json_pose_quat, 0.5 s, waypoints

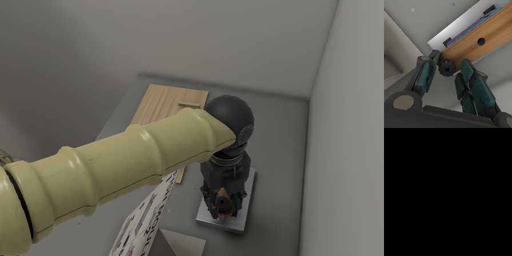R 849 -296 94, 1 0 -100, 95 30 1, 40. Camera 772 -684 711, 3 70 -71, 100 -7 -2
{"arm": {"position": [0.849, -0.296, 0.094], "rotation": [0.005, 0.590, 0.807, 0.001], "gripper": 0.040}}

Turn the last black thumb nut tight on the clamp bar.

{"arm": {"position": [0.850, -0.296, 0.094], "rotation": [0.004, 0.552, 0.834, 0.002], "gripper": 0.019}}
